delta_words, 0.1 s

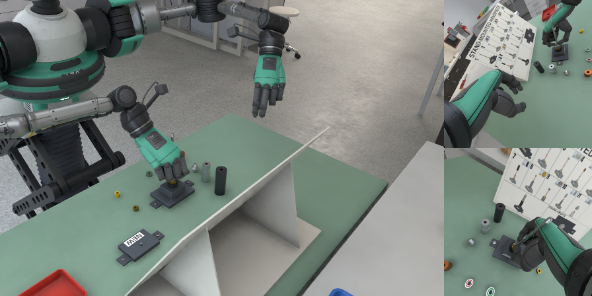R -81 595 777, 14 97 19, 77 1 -64, 1, tips 18 35 106, 18 59 107, 6 43 74, -9 40 66, -21 39 60. L 127 480 928, 0 100 -1, 8 1 100, 27, tips 15 -26 124, 24 -68 126, 7 -67 125, -10 -40 66, -22 -39 60. Base. Camera 656, 3 55 84, 100 -6 0

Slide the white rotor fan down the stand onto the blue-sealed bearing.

R left 1 down 10 tipleft 1 open 1t499501501i499501502m500500499l500500500 L right 1 down 1 near 1 tipaway 0 open 1t500500500i500500500m500500500r500500500l500500500 B500500500
